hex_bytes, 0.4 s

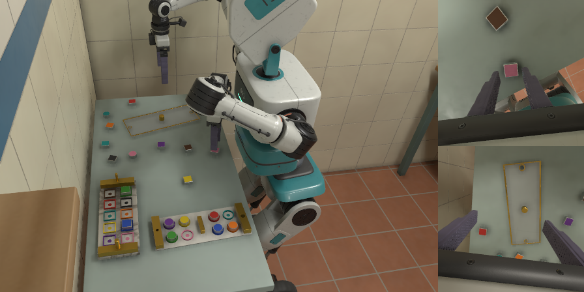R -184 813 1411, 0 100 0, 23 0 -97, 128. L 33 963 1165, 1 100 0, 20 0 98, 44. Base. Camera 1014, 3 64 76, 100 -5 0

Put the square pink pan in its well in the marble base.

8008008008008008000008078018157F6807820A88800800800
